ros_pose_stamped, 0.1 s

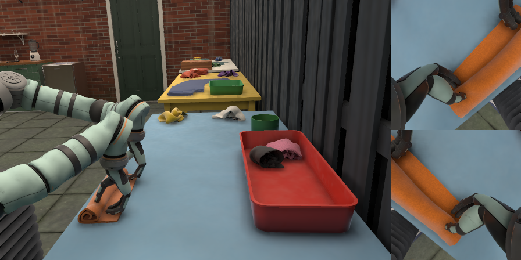R 503 -85 31, -69 -1 -73, 73 -1 -69, 24, tips 13 21 105, 18 58 106, 3 58 106. L 503 93 32, -69 -1 -72, -72 0 69, 21, tips 13 -22 105, 18 -56 106, 3 -56 105. Base. Camera 780 -773 425, -6 96 -29, 100 5 -4
right_pose: {position: {x: 0.5030, y: -0.0846, z: 0.0312}, orientation: {x: -0.659, y: -0.656, z: 0.264, w: 0.258}}
right_gripper: {position: 0.0244}
right_thumb: {thumb_x: 0.0127, thumb_y: 0.0210, thumb_z: 0.1047}
right_index: {index_x: 0.0180, index_y: 0.0580, index_z: 0.1058}
right_middle: {middle_x: 0.0031, middle_y: 0.0579, middle_z: 0.1055}
left_pose: {position: {x: 0.5027, y: 0.0925, z: 0.0318}, orientation: {x: 0.659, y: -0.655, z: -0.261, w: 0.264}}
left_gripper: {position: 0.0212}
left_thumb: {thumb_x: 0.0125, thumb_y: -0.0225, thumb_z: 0.1046}
left_index: {index_x: 0.0179, index_y: -0.0562, index_z: 0.1055}
left_middle: {middle_x: 0.0034, middle_y: -0.0564, middle_z: 0.1054}
base: {forward: 0.0000, left: 0.0000, turn_left: 0.000}

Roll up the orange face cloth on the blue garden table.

right_pose: {position: {x: 0.5046, y: -0.0845, z: 0.0312}, orientation: {x: -0.665, y: -0.662, z: 0.247, w: 0.242}}
right_gripper: {position: 0.0253}
right_thumb: {thumb_x: 0.0129, thumb_y: 0.0206, thumb_z: 0.1041}
right_index: {index_x: 0.0180, index_y: 0.0592, index_z: 0.1059}
right_middle: {middle_x: 0.0031, middle_y: 0.0589, middle_z: 0.1056}
left_pose: {position: {x: 0.5043, y: 0.0925, z: 0.0315}, orientation: {x: 0.665, y: -0.662, z: -0.242, w: 0.246}}
left_gripper: {position: 0.0255}
left_thumb: {thumb_x: 0.0127, thumb_y: -0.0199, thumb_z: 0.1045}
left_index: {index_x: 0.0179, index_y: -0.0585, index_z: 0.1055}
left_middle: {middle_x: 0.0034, middle_y: -0.0584, middle_z: 0.1054}
base: {forward: 0.0001, left: 0.0000, turn_left: 0.000}
